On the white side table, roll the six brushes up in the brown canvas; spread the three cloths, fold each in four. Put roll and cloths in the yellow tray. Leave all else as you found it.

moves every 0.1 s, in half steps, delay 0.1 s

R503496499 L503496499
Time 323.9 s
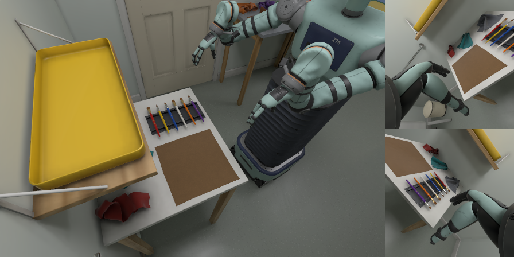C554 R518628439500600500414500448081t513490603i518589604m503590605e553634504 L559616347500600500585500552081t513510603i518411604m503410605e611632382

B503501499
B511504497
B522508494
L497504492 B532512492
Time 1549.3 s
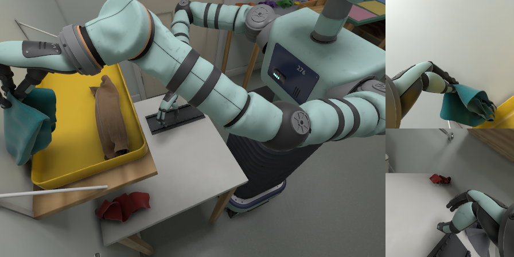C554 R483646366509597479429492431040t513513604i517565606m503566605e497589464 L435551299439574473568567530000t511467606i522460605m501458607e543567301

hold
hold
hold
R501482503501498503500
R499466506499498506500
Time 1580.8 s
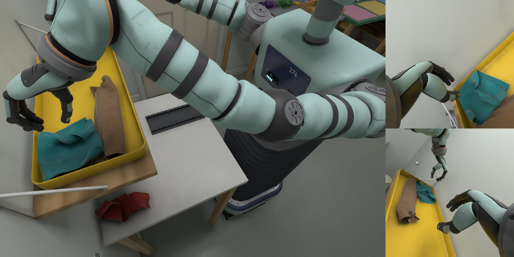C554 R432559360490591461478459411040t513513604i517565606m503566605e487561443 L444564298483598493590518540024t513479604i517442605m504443606e537560301

hold
hold
L508508497505500498500m500501500
L510520494513500497500t500499500i500501500
L510528489517502497500
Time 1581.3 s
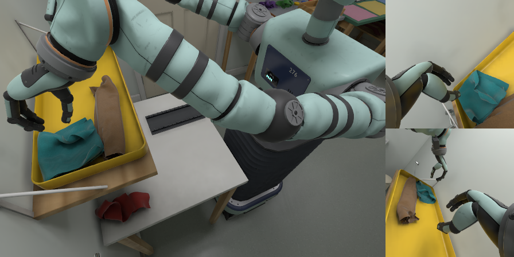C554 R432559360490591461478459411040t513513604i517565606m503566605e487561443 L444564298484599495590517540024t513479604i517442605m504443606e537561300

L511534487521502497500
L513538488523502498500
L511540492523502498500
L511538492521500497500
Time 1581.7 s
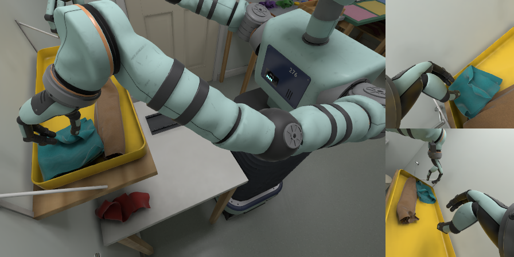C554 R432559360490591461478459411040t513513604i517565606m503566605e487561443 L445572297486599510591509541022t513478604i517443605m504443606e538567294

L510536494518500496500
L508532497514502498500
L506526496510502498500e506516487
L504520502
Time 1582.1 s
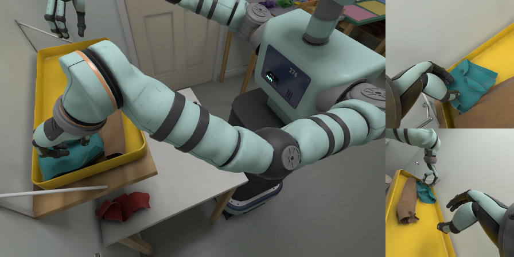C554 R432559360490591461478459411040t513513604i517565606m503566605e487561443 L446581296488597523591501541022t513478604i517443605m504443606e539574290

L502514505
L500510513
L499506515
L499502515
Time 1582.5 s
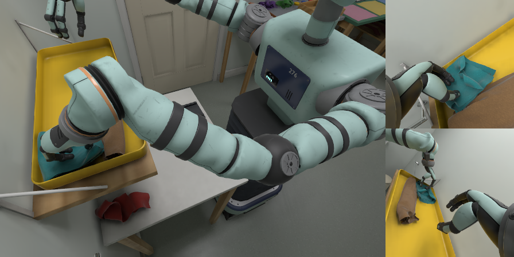C554 R432559360490591461478459411040t513513604i517565606m503566605e487561443 L446585297489596525591500541022t513478604i517443605m504443606e539576289

L497500514
L496498516
L498496517
L498496517
